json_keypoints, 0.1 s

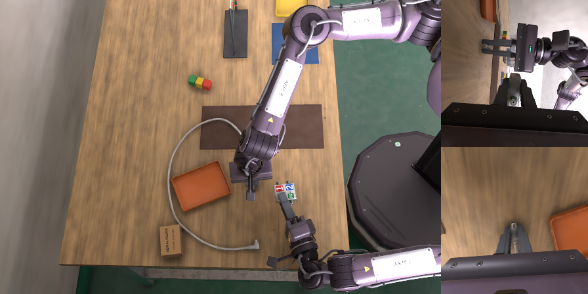R 593 -257 772, 0 0 -100, 86 -52 0, 12. L 572 -148 847, -29 -96 0, -1 0 100, 19. Camera 846 140 2024, -18 -39 -90, -80 59 -10
{"right": {"points": [593.1, -257.0, 892.0, 579.4, -249.1, 772.0, 606.5, -265.5, 772.0]}, "left": {"points": [607.2, -33.6, 846.9, 571.7, -148.3, 866.1, 572.0, -148.3, 827.0]}}

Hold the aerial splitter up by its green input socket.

{"right": {"points": [593.3, -258.7, 891.0, 572.0, -245.0, 771.1, 614.5, -270.6, 770.9]}, "left": {"points": [607.4, -33.8, 846.9, 572.0, -148.5, 856.6, 572.2, -148.5, 836.6]}}
